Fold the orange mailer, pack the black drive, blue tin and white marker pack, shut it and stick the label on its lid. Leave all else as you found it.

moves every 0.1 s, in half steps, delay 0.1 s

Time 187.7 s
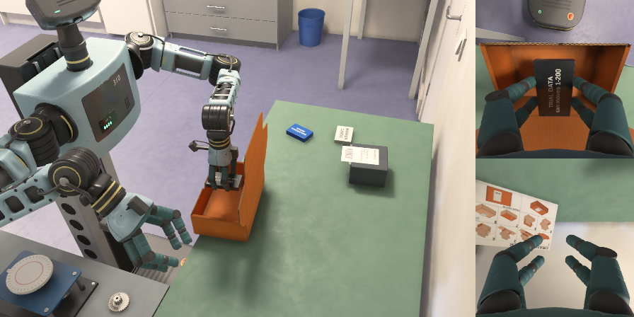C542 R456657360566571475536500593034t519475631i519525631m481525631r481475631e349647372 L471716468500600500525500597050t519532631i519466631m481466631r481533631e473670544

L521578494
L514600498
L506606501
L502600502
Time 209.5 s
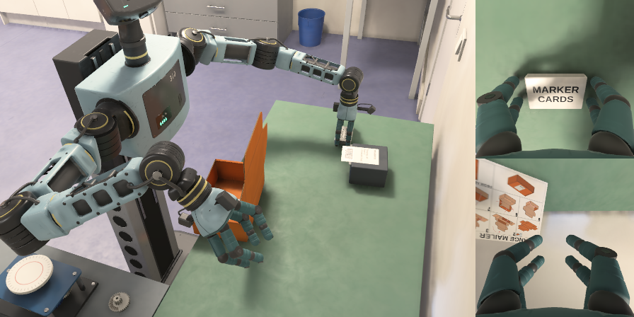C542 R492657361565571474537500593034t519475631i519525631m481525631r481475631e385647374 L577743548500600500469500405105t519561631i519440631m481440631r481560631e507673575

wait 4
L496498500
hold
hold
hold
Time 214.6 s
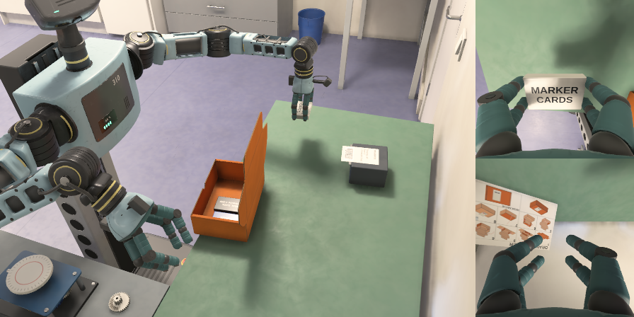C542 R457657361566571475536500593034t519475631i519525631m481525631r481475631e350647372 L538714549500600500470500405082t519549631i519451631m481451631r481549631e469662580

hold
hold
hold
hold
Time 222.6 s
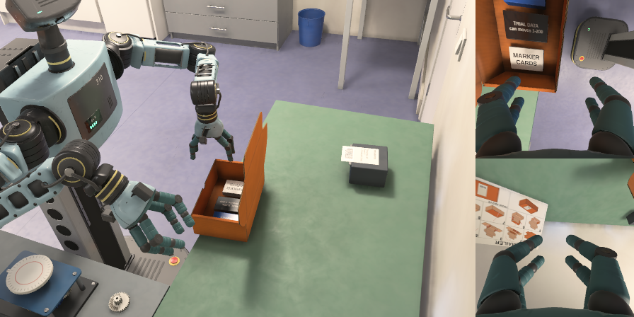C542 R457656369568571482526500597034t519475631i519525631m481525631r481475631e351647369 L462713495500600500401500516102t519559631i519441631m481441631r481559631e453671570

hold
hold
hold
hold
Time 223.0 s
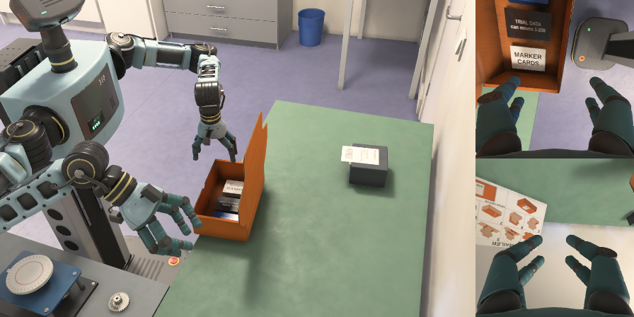C542 R460658369568571482525500597034t519475631i519525631m481525631r481475631e351647369 L464715495499600500401499515102t519559631i519441631m481441631r481559631e453671570

hold
hold
hold
hold
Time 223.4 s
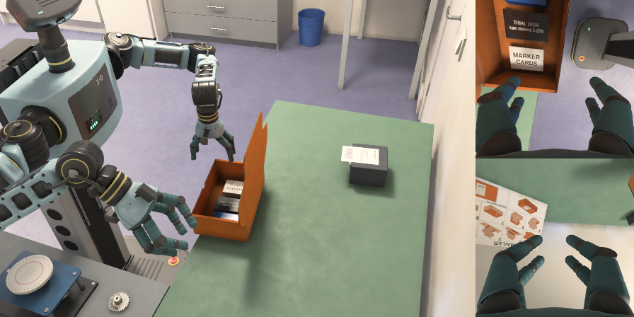C542 R459657369568571482525500597034t519475631i519525631m481525631r481475631e351647369 L462714495500600500401500515102t519559631i519441631m481441631r481559631e453671570

hold
R514498542497482508500t500498500i500503500m500502500r500498500 L513492513494536497500t500494500i500505500m500506500r500494500
R534498580492464517500 L532488523488574497500t500488500i500511500m500512500r500488500
R549500610490450523500 L545482533485604494500t500488500i500511500m500512500
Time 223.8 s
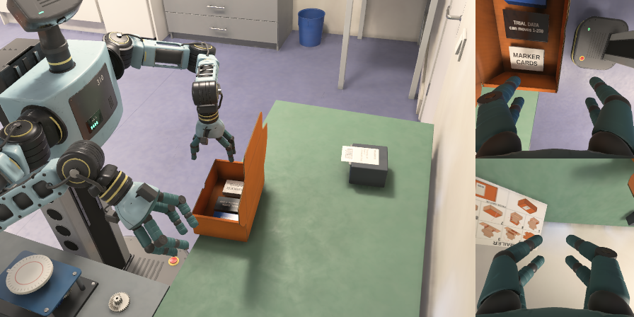C542 R459657370568571483524500597034t519474631i519525631m481525631r481475631e352647369 L463714495500600500402500519100t519558631i519442631m481442631r481558631e453671571

R552500618489444525500 L548480537483616494500t500488500i500511500m500512500r500489500
R550502616489442527500 L544478539483618492500t500488500i500511500m500512500r500489500
R545502609489440527500 L540478540483620492500t500488500i500511500m500512500r500489500
R543506603489440527500 L536478542481620490500t500488500i500511500m500512500r500489500
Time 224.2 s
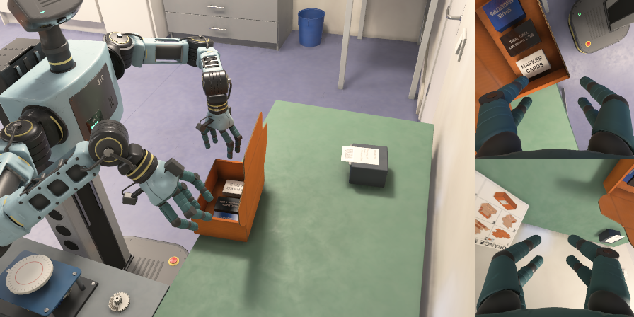C542 R467658387560580497495507600038t519473631i519527631m481527631r481473631e368648368 L470711500500600490429506570072t519543631i519455631m481456631r481545631e451668579

R542506599489440525500e609488534 L531476546479620486500t500488500i500511500m500512500r500489500
R538510593487442525500 L527476549476618479500t500495500i500512500m500506500r500488500
R535510586487442525500 L523476551471616473500t500495500i500505500m500505500r500495500
R532512578487442527500 L519476552467614470500i500505500m500504500r500495500e455484566
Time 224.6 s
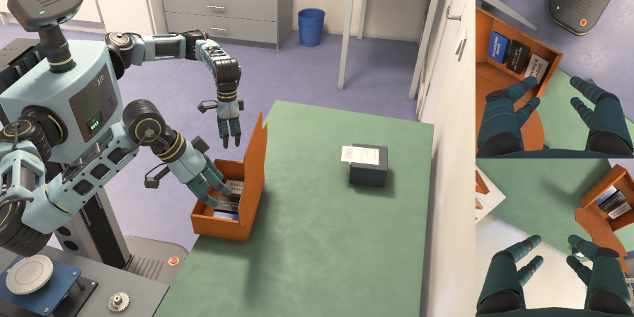C542 R474659403546588510462510592038t519473631i519527631m481527631r481473631e386647373 L476708507497598480487519597046t519529631i519467632m481469631r481532631e447666587

R529512571489442527500 L519476552465612468500t500495499i500506499m500507499r500494499e453480563
R527516563489442527500 L521474552465612468500t500499500i500502500m500501500r500498500
R524516555489442525500 L521474550463612468500i500501500m500501500r500499500
R519520546489442525500 L527470549458608463500
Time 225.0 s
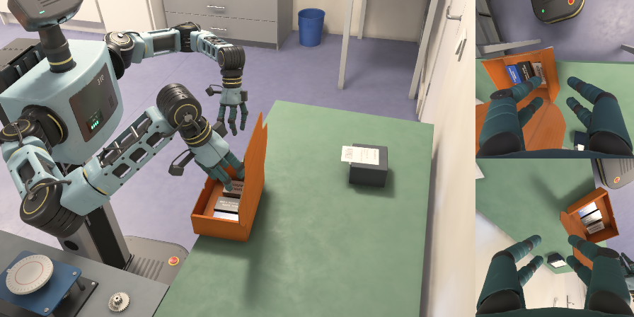C542 R478661414530594516436508577038t519473631i519527631m481527631r481473631e400645381 L478704513496594466541532585037t519526631i519473631m481473631r481527631e439663597

R516522538490444523500 L535466546450602458500
R511528531492456519500 L552460544441594453500
R507538525493472511500 L567458535435586451500
R506552521495486506500 L577468518437568451500
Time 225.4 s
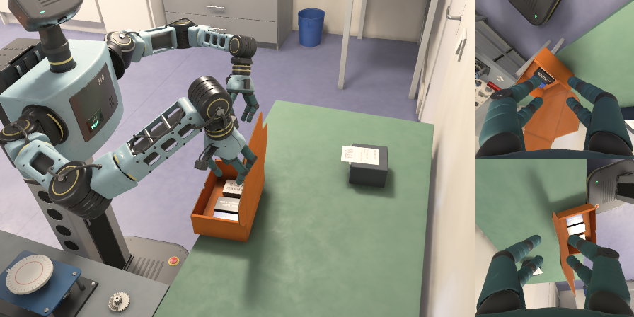C542 R482665422510598517414500550038t519473631i519527631m481527631r481473631e410643390 L484699522488583446589533531038t519527631i519473631m481473631r481527631e434663602

R504568515 L579480496443546452500
R503582510 L580494468452522457500
R499588506e493536489 L576500450462502464500
R498566504 L553502453474494475500
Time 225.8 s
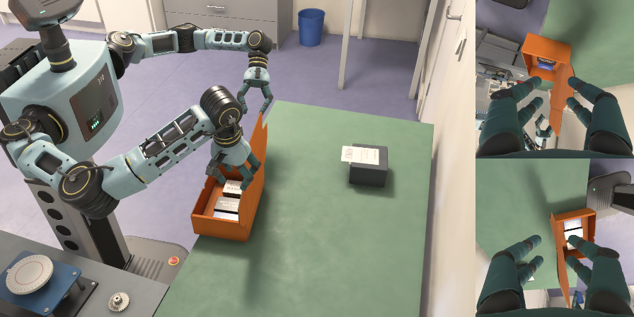C542 R483675425506599516411498545038t519473631i519527631m481527631r481473631e412647391 L497694522486565426599513494038t519527631i519473631m481473631r481527631e437667599

hold
hold
R496502502 L500498496
hold
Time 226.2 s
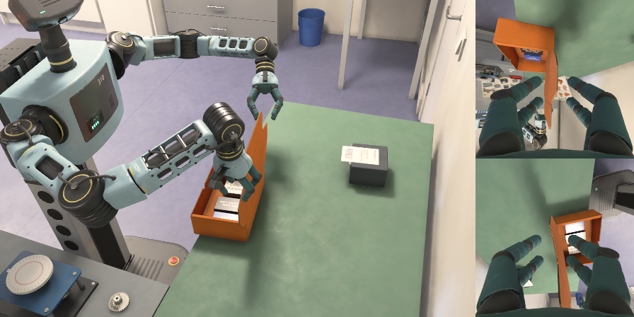C542 R483683425506599516411498545038t519473631i519527631m481527631r481473631e411650390 L504694516494558419600502495038t519527631i519473631m481473631r481527631e439670596

hold
hold
hold
R498498498 L496498498
L494498495
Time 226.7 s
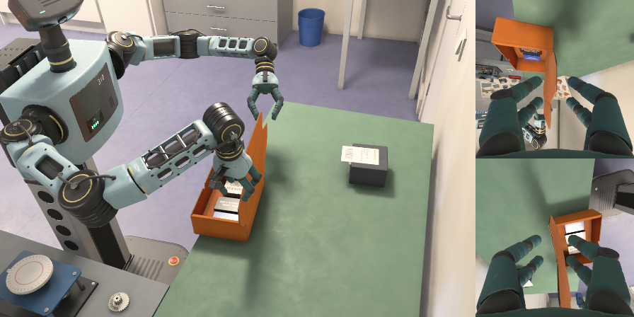C542 R483683425506599516411498545038t519473631i519527631m481527631r481473631e411650390 L504694516495558418600502495038t519527631i519473631m481473631r481527631e439670595

hold
hold
hold
hold
R500524502t500506500i500494500m500495500r500505500 L498522466t500495500i500506500m500505500r500494500
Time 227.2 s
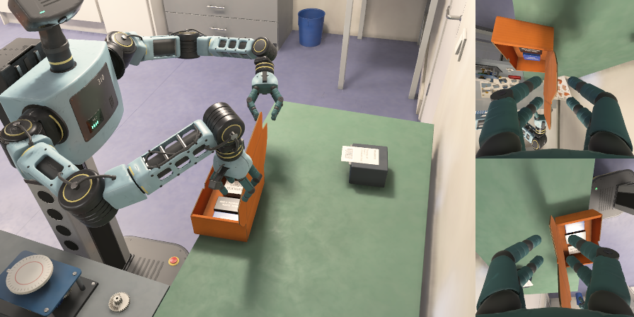C542 R483683425506599516411498545038t519473631i519527631m481527631r481473631e411650390 L504694516495558418600502495038t519527631i519473631m481473631r481527631e439670595

R503548506500500498500 L497544435500500498500e519518470
R505562509t500506500i500494500r500505500 L496554421t500494500i500506500m500505500
R503560506t500506500i500494500m500496500r500505500 L496548427t500494500i500506500m500505500r500494500
R499548506t500506500i500494500m500496500r500505500 L494536447t500495500i500506500m500505500r500494500
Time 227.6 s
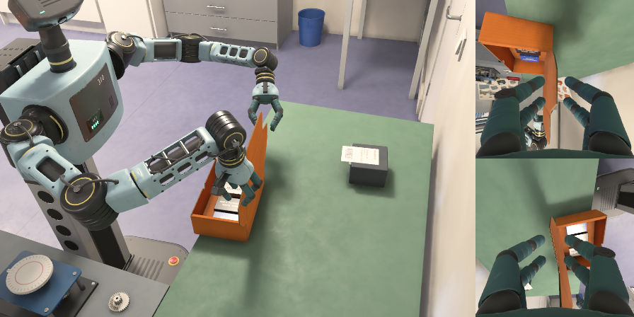C542 R484690426506599516411499545027t519479631i519522631m481522631r481478631e411653390 L504701507495558418600502495027t519521631i519478631m481478631r481522631e441672592

R495536506t500506500i500494500m500496500r500505500 L492524465t500494500i500506500m500505500r500494500
R495520506t500506500i500494500m500496500r500505500 L492512481t500494500i500506500m500505500r500494500
R496510504t500506500i500494500m500496500r500505500 L493504489t500494500i500506500m500505500r500494500
R496502502t500506500i500494500m500496500r500505500 L494502497t500494500i500506500m500505500r500494500
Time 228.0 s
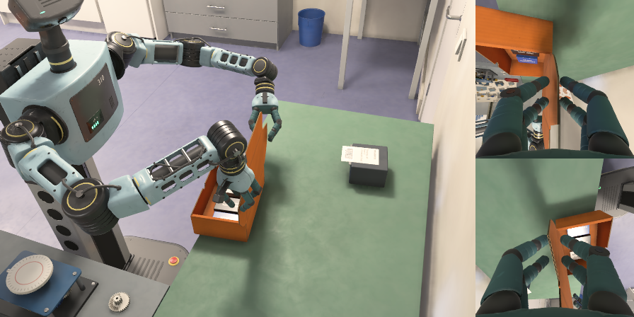C542 R484696427507599516411499545013t519486631i519515631m481518631r481484631e410656390 L503704501495558418600501495013t519514631i519485631m481484631r481515631e442675589

R494500501t500506499i500494499m500496500r500505500 L494500499500500498500t500494500i500506500m500505500r500494500
Rt500501499i500494499m500496500r500505500 L494500501t500494500i500506500m500505500r500494500
R492500503t500499500i500494500m500496500r500505500 L492498501500498498500t500494500i500506500m500503500r500494500
R494498503500506498500m500496500r500505500 L492498501500494500500t500495498i500507497m500507497r500493497
